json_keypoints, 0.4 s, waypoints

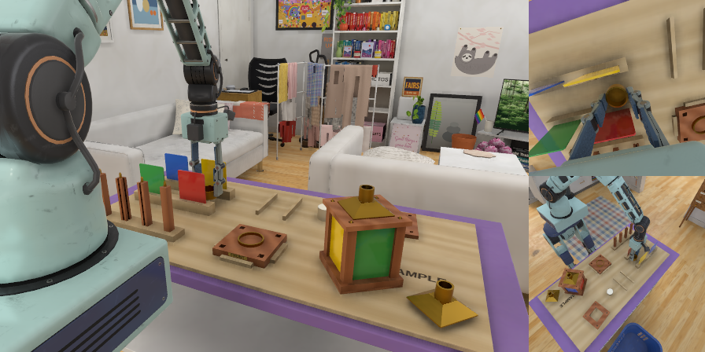R 564 159 62, 0 0 -100, 1 -100 0, 44. Base. Camera -166 -337 406, 85 40 -34, 42 -91 0
{"arm": {"points": [563.6, 158.7, 181.7, 564.0, 191.1, 61.8, 564.3, 126.6, 61.7]}, "base": [0.0, 0.0, 0.000]}

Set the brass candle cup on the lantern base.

{"arm": {"points": [547.3, 136.3, 267.4, 547.3, 164.0, 147.4, 547.6, 108.8, 147.4]}, "base": [-0.1, 0.0, 0.000]}
